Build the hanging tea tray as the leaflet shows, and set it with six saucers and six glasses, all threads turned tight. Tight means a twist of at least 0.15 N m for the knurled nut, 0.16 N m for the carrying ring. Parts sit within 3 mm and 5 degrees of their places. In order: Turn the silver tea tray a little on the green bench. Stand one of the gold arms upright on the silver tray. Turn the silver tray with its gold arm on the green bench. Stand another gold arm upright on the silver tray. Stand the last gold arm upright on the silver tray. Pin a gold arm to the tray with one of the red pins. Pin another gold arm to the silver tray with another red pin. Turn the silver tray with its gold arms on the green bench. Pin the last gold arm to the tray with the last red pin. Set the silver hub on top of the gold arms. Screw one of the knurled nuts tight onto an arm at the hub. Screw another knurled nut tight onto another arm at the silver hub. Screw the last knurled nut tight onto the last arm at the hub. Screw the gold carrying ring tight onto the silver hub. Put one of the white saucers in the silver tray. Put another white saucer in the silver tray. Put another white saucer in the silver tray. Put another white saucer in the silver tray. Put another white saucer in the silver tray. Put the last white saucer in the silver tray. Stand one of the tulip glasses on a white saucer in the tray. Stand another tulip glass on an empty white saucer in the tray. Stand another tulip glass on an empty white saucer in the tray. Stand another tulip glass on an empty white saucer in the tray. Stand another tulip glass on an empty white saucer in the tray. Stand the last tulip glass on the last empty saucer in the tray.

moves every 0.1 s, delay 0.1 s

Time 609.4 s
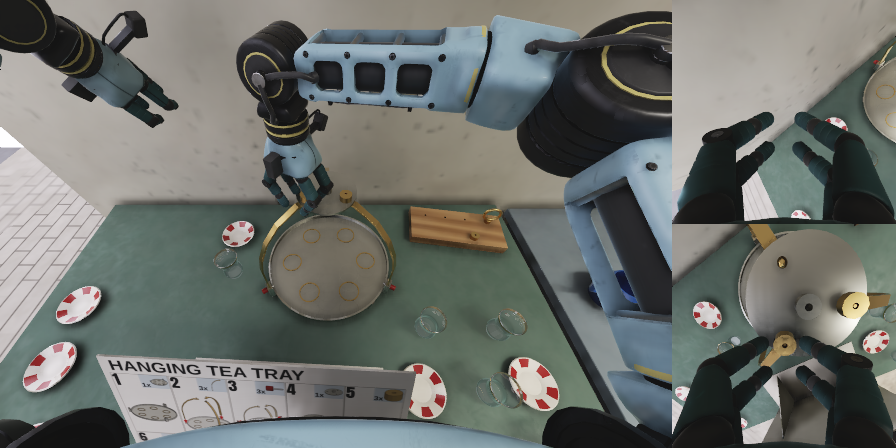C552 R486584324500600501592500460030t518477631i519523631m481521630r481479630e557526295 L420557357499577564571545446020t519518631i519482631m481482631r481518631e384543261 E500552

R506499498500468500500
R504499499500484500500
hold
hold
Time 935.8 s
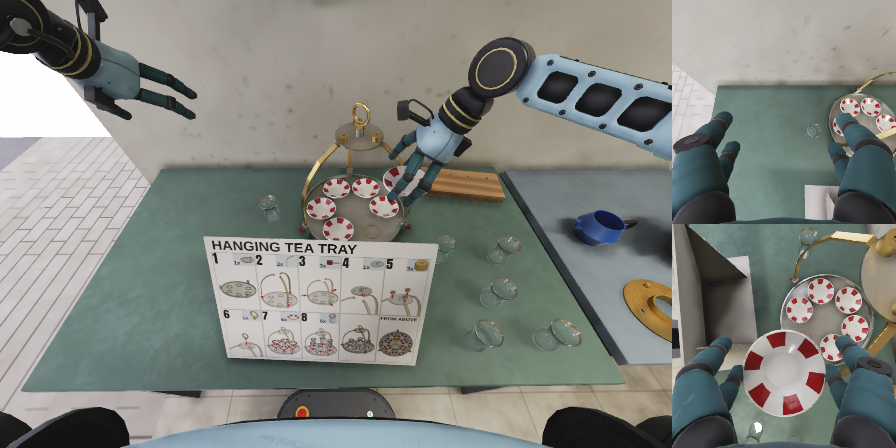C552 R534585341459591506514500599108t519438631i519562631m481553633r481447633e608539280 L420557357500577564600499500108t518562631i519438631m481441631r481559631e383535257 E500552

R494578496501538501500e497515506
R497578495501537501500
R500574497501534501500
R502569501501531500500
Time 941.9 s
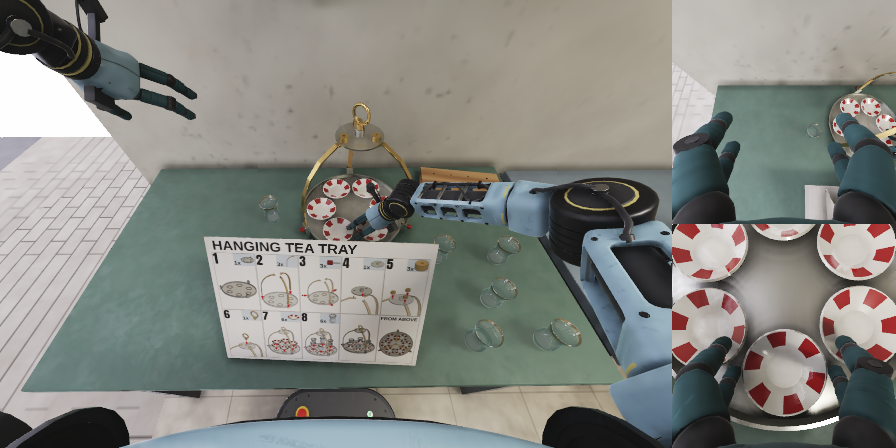C552 R528653363477590537584500554108t519438631i519562631m481559631r481441631e586564294 L420557357500577564600499500108t518562631i519438631m481441631r481559631e383535257 E500552

R500495499
R501490499
R501483499
R502479498
R501479498
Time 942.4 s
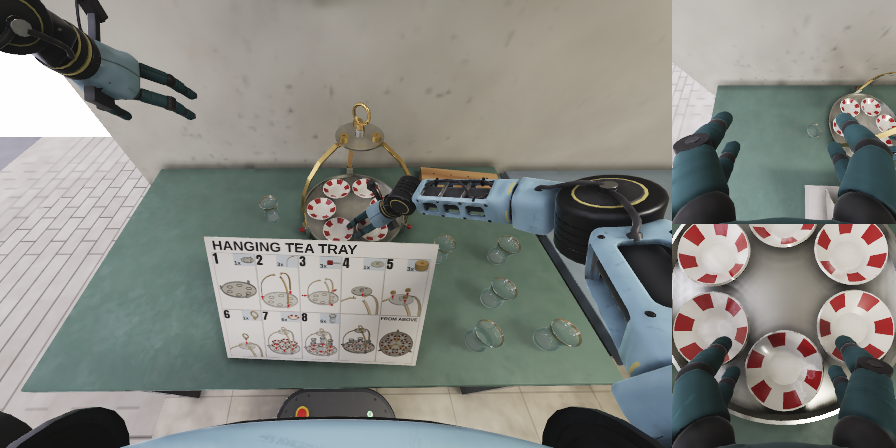C552 R528650363477590537584500554108t519438631i519562631m481559631r481441631e587563294 L420557357500577564600499500108t518562631i519438631m481441631r481559631e383535257 E500552

R501482499
R501489499
hold
hold
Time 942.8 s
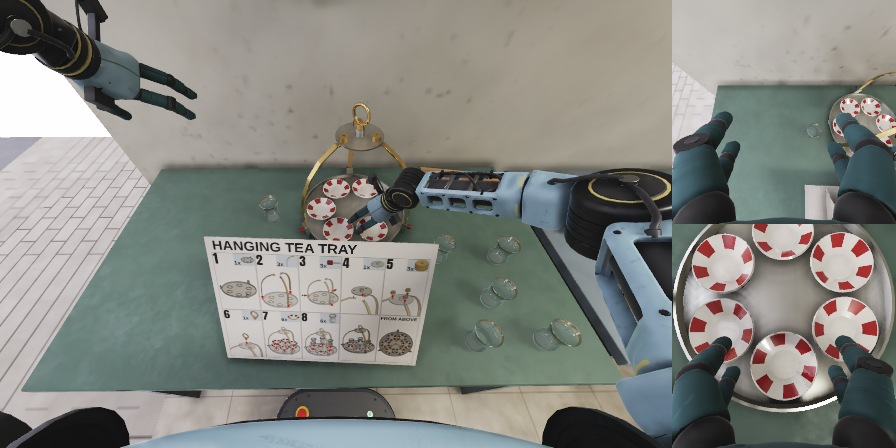C552 R528644363477590537584500554108t519438631i519562631m481559631r481441631e589560294 L420557357500577564600499500108t518562631i519438631m481441631r481559631e383535257 E500552

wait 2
R502498496t500512500i500489500m500488500r500512500
R503497492
R504495487t500512500i500489500m500489500r500512500
R506493481t500511500i500490500m500490500r500510500
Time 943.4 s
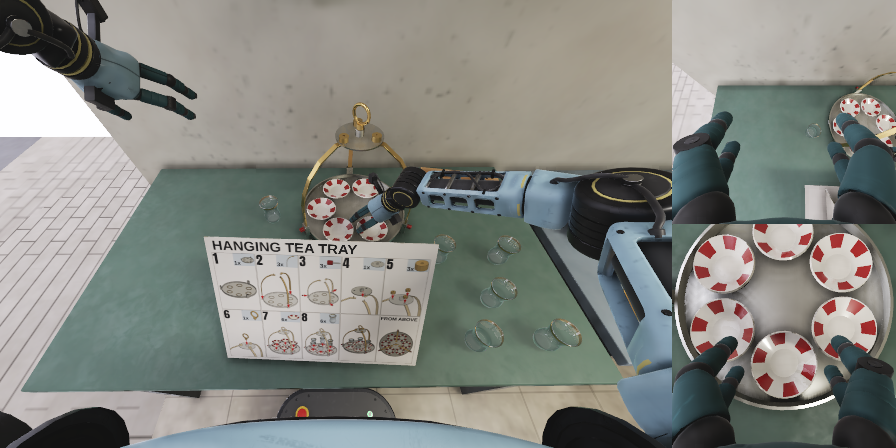C552 R528644363477590537584500554097t519444631i519557632m481555631r481446631e590559293 L420557357500577564600499500108t518562631i519438631m481441631r481559631e383535257 E500552

R507491475t500505500i500490500m500496500r500505500e516489493
R509489471t500505500i500497500m500496500r500504500
R509488469t500503500i500497500m500497500r500502500
R511487469i500498500m500496500r500504500
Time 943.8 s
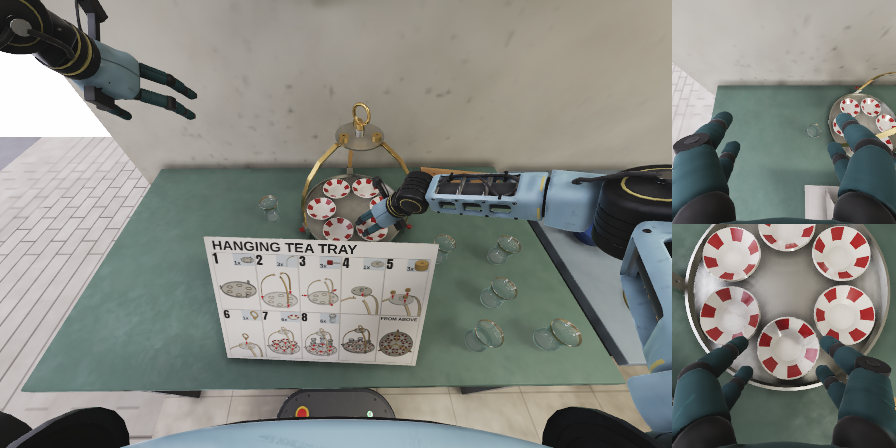C552 R530641355477590537584500554073t519455631i519545632m481544631r481456631e595556291 L420557357500577564600499500108t518562631i519438631m481441631r481559631e383535257 E500552

R514482471499499499500t500510499i500484499m500484499r500517499
R520477473498497498500t500503500i500497500m500496500r500505500
R530471476497494497500t500499500m500502500r500497500
R541468480497491496500e530480472
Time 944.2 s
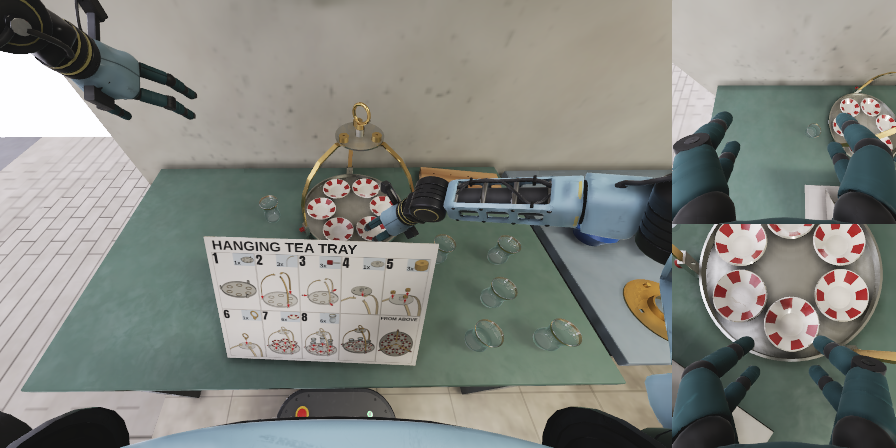C552 R535636346477590537584499555057t519463631i519537631m481535631r481466631e603552286 L420557357501577564600499500108t518562631i519438631m481441631r481559631e383535257 E500552

R552468483496487495500
R560472485496484496500
R564479485496481498500
R564486486497479500500
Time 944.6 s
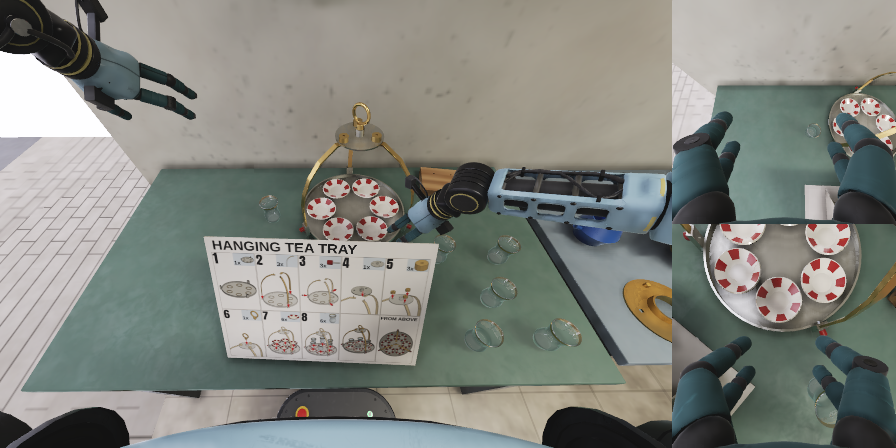C552 R550626341477592531576497564066t519458631i519541632m481541631r481458631e615547275 L420557357501577564600499500108t518562631i519438631m481441631r481559631e383535257 E500552

R561495487499478502500
R554502489500479504500
R543511492501482504500
R530516496502487504500
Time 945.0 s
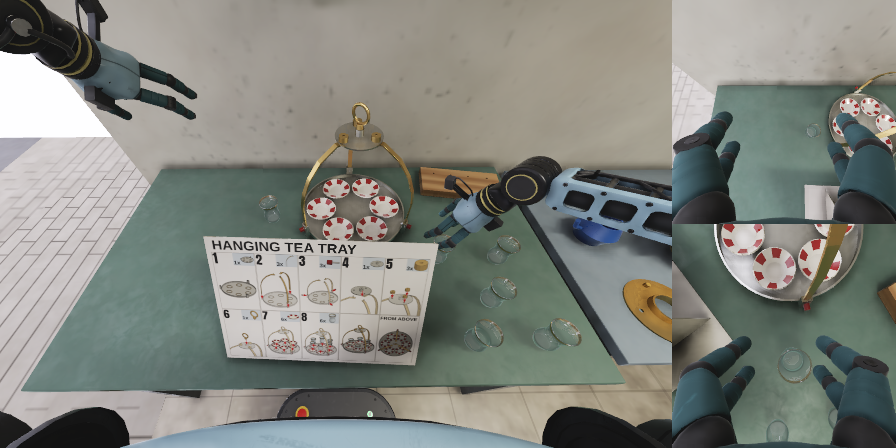C552 R569623337470592523559499580066t519458631i519541632m481541631r481458631e623549261 L420557357500577564600499500108t518562631i519438631m481441631r481559631e383535257 E500552

R515520499501492503500
R504521501501496502500
R498518502
R496514502
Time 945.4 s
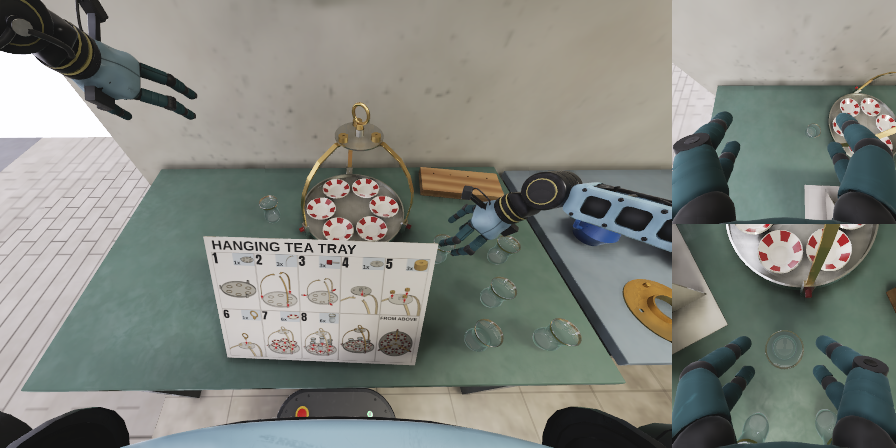C552 R576629336463591520549501587066t519458631i519541632m481541631r481458631e625552259 L420557357500577564600499500108t518562631i519438631m481441631r481559631e383535258 E500552

R497508501
Re499498505
hold
hold
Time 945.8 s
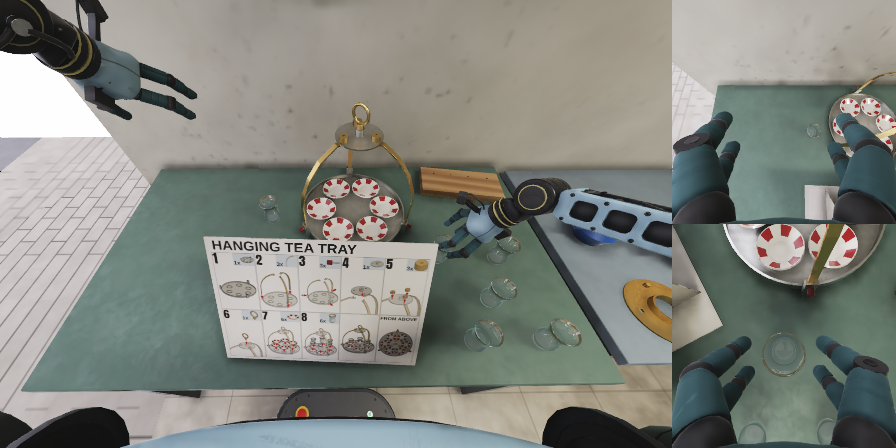C552 R575633337463591520549501587066t519458631i519541632m481541631r481458631e624553261 L420557357500577564600499500108t518562631i519438631m481441631r481559631e383535257 E500552

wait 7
R499499499
hold
hold
hold
R499502499
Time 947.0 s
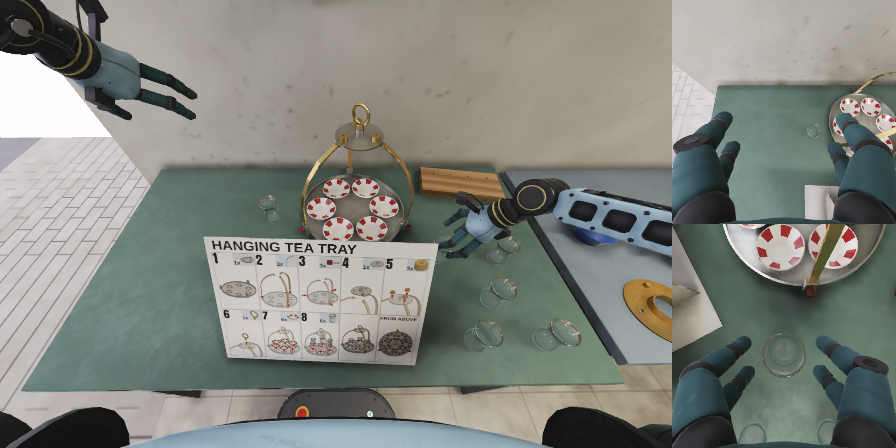C552 R575633337463591520549500587066t519458631i519541632m481541631r481458631e624552261 L420557357500577564600499500108t518562631i519438631m481441631r481559631e383535257 E500552

R498504500500499500500
R496509501
R494512502
R493516502
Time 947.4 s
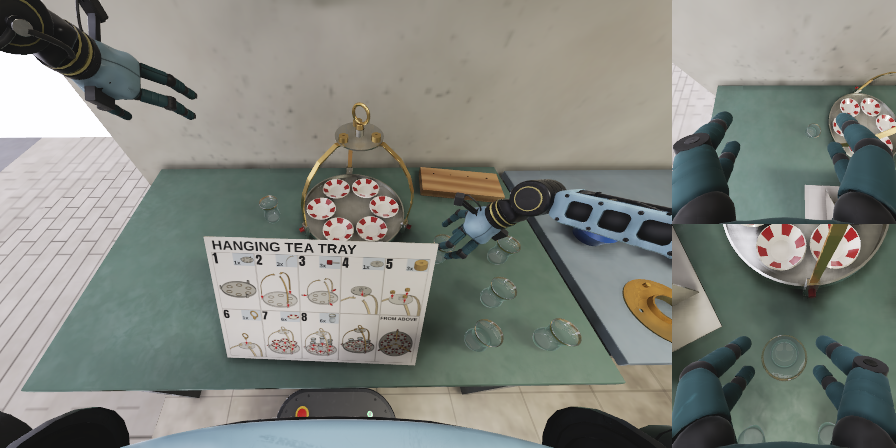C552 R574635337463591520548500588066t519458631i519541632m481541631r481458631e623553262 L420557357500577564600499500108t518562631i519438631m481441631r481559631e383535257 E500552

R493518503
R493517503
R494515502
R495511502
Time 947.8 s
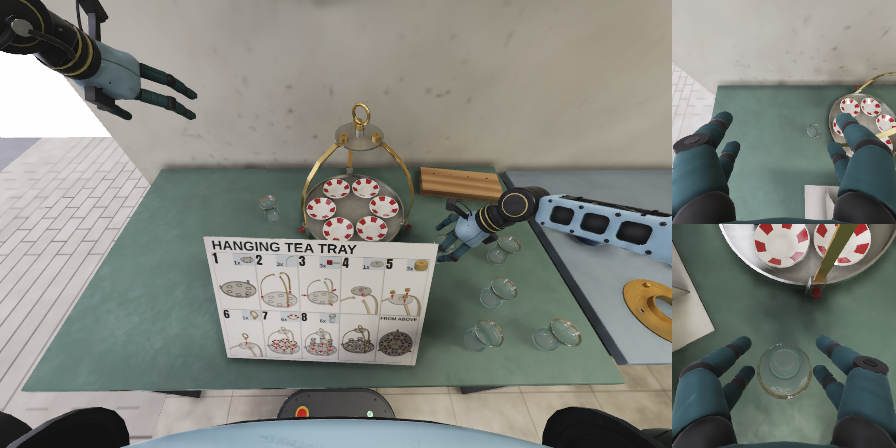C552 R572641338463591520548501588066t519458631i519541632m481541631r481458631e621554265 L420557357500577564600499500108t518562631i519438631m481441631r481559631e383535257 E500552

R496508501
hold
hold
hold
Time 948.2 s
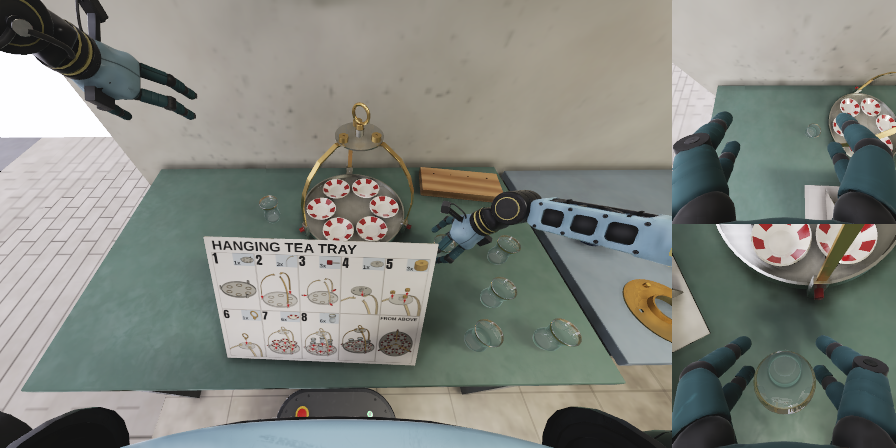C552 R570643339463591520548501588066t519458631i519541632m481541631r481458631e620556267 L420557357500577564600499500108t518562631i519438631m481441631r481559631e383535257 E500552

hold
Rm500486500r500514500
Ri500501499m500487500r500513500
Rm500487500r500513500
Rm500488500r500511500
Rm500489500r500511500
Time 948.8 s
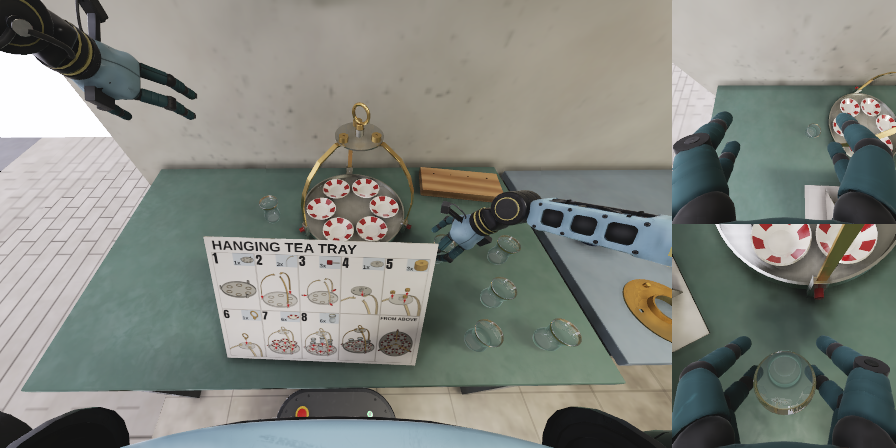C552 R570643339463591520548500588067t519458631i519542631m481530632r481469631e620556268 L420557357500577564600499500108t518562631i519438631m481441631r481559631e383535257 E500552

Rm500489499r500510500
Rm500487498r500511499
R500500499m500488498r500511498
hold
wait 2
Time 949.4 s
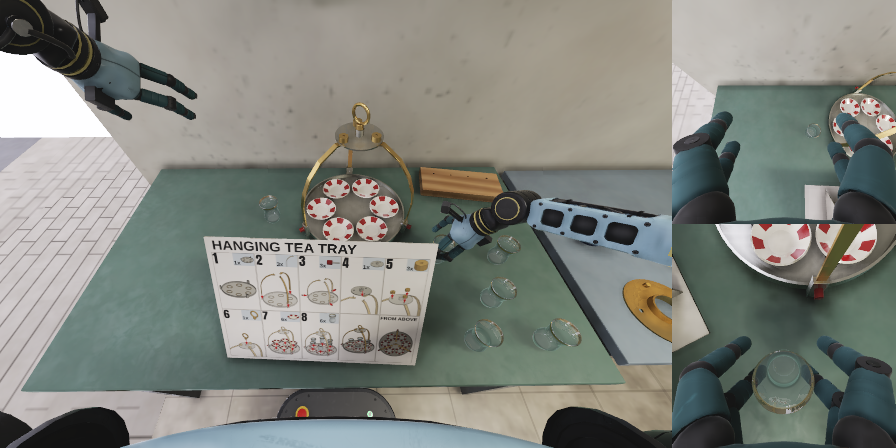C552 R570643339463591520548500588067t519458631i519542631m481526633r481473633e620556268 L420557357500577564600499500108t518562631i519438631m481441631r481559631e383535257 E500552

R500497499
R500494499
R500488499501500499500
R499482499
R499476499
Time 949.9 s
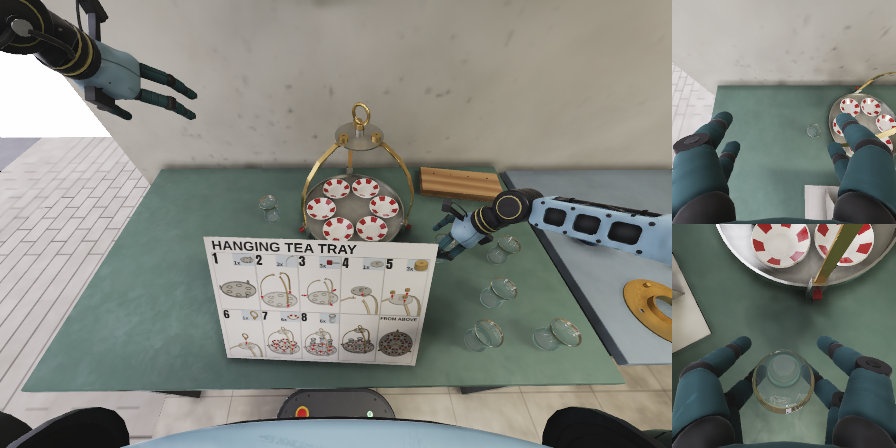C552 R570641339463591520548500588067t519458631i519542631m481526633r481473633e620555267 L420557357500577564600499500108t518562631i519438631m481441631r481559631e383535257 E500552

R499472499e503490496
R500469499e504490494
R500467499e503489493
R500467499
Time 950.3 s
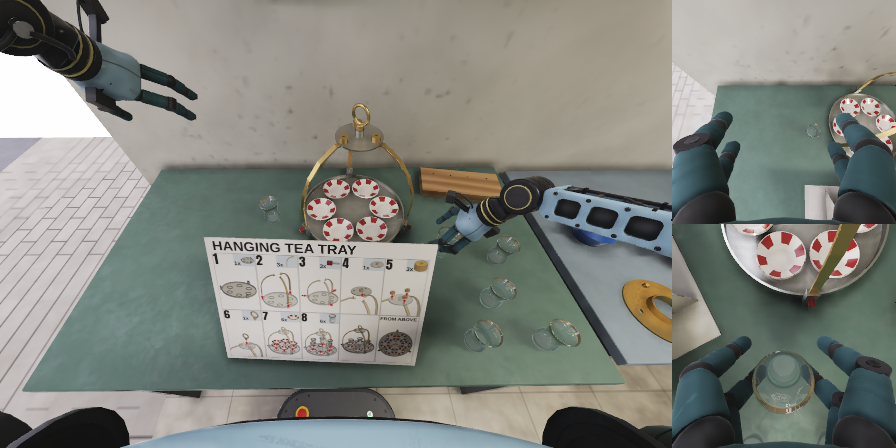C552 R570633339464591521548499588067t519458631i519542631m481526633r481473633e622553265 L420558357500577564600499500108t518562631i519438631m481441631r481559631e383535257 E500552

R500469499
R499473499
R499479499
R500487499
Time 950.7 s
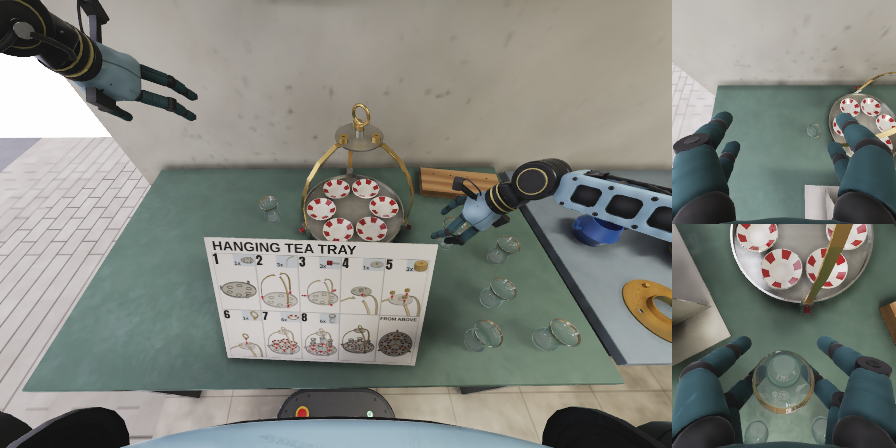C552 R570624339464591521548499588067t519458631i519542631m481526633r481473633e623550262 L420558357500577564600499500108t518562631i519438631m481441631r481559631e383535257 E500552

R500493499
hold
hold
hold
hold
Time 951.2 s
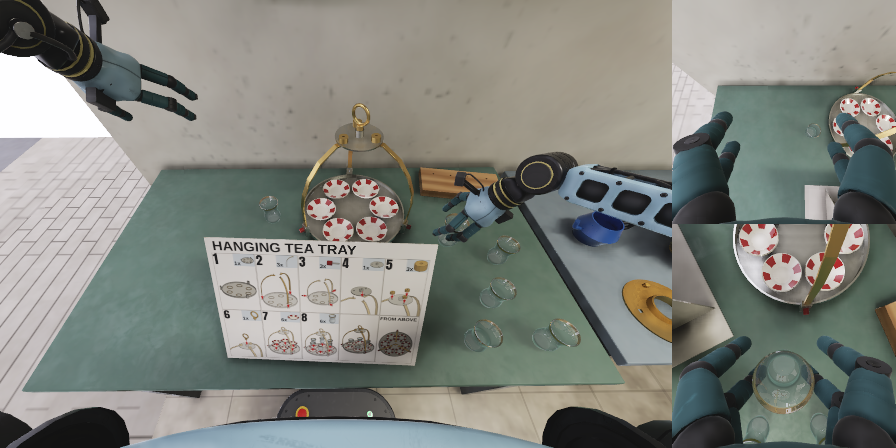C552 R570621339464591521548499588067t519458631i519542631m481526633r481473633e623549261 L420558357500577564600499500108t518562631i519438631m481441631r481559631e383535257 E500552

B506500500
B516499501
B527498501
B537498501
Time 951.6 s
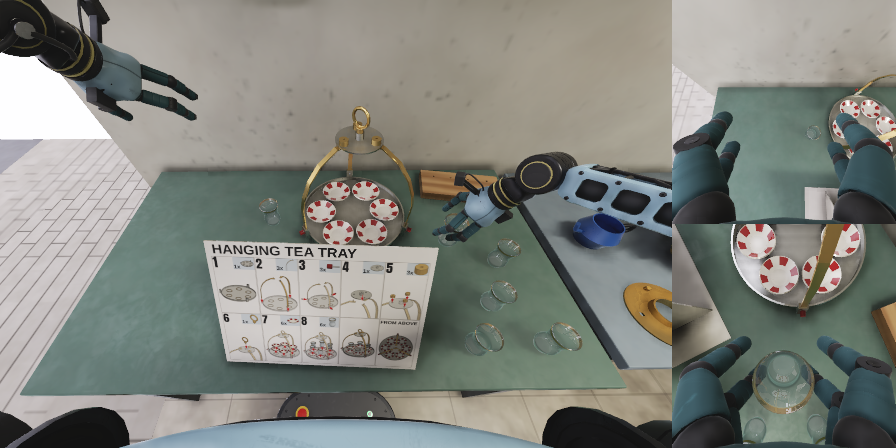C552 R570621340464591521548499588067t519458631i519542631m481526633r481473633e623550262 L420557358500576565600499500108t518562631i519438631m481441631r481559631e383535258 E500552

B546498501
B551497502
B553497502
B553497502
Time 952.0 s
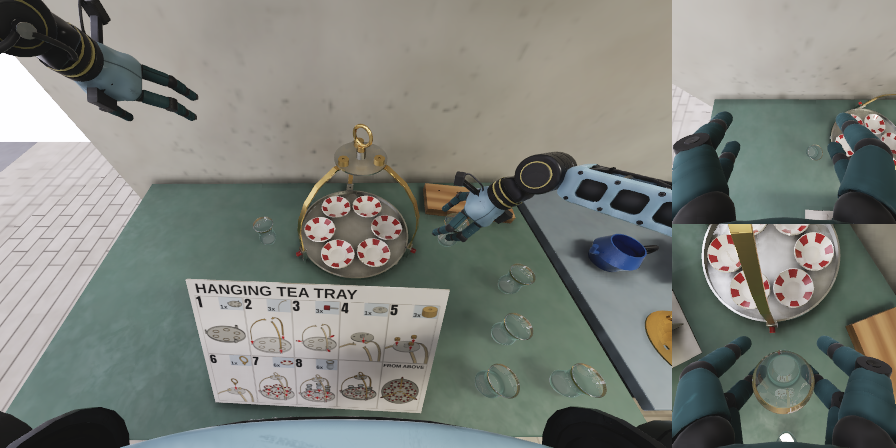C552 R570621339464591521548499588067t519458631i519542631m481526633r481473633e623550262 L420558358500577564600499500108t518562631i519438631m481441631r481559631e383535258 E500552

B550497502
B545498502
B537498501
B528499501
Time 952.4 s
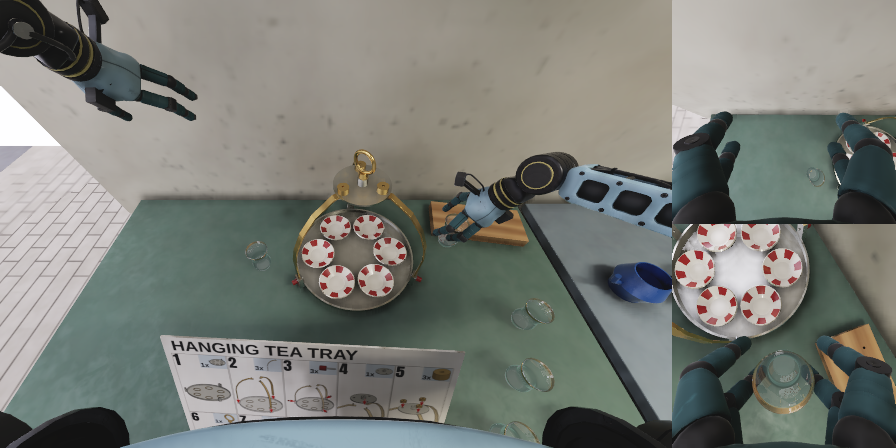C552 R570621338463591521548500588067t519458631i519542631m481526633r481473633e623549258 L420558357500577564600499500108t518562631i519438631m481441631r481559631e383535254 E500552

B516499501
hold
hold
hold
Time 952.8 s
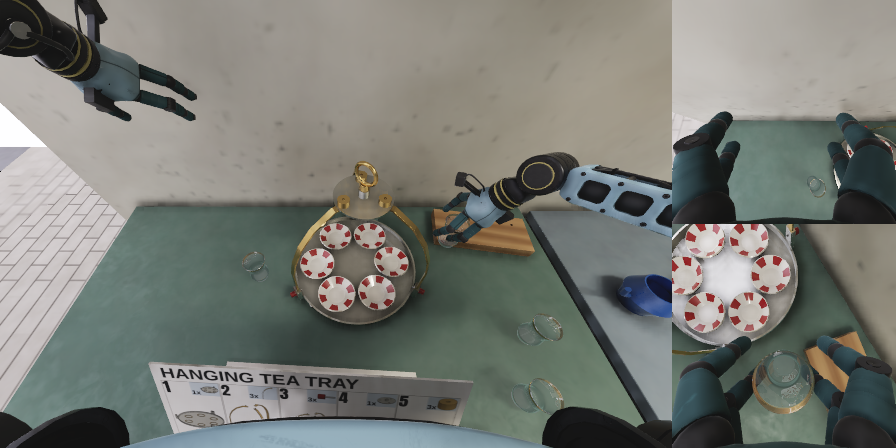C552 R570621338464591521548499588067t519458631i519542631m481526633r481473633e624549260 L420558357500577564600499500108t518562631i519438631m481441631r481559631e383535256 E500552

hold
hold
hold
R500499499
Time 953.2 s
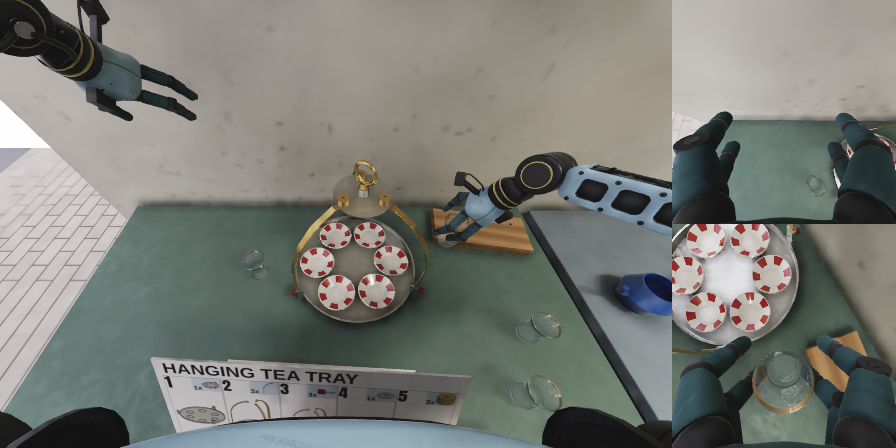C552 R570621339463591521548500588067t519458631i519542631m481526633r481473633e623549261 L420558357500577564600499500108t518562631i519438631m481441631r481559631e383535257 E500552

hold
hold
hold
hold
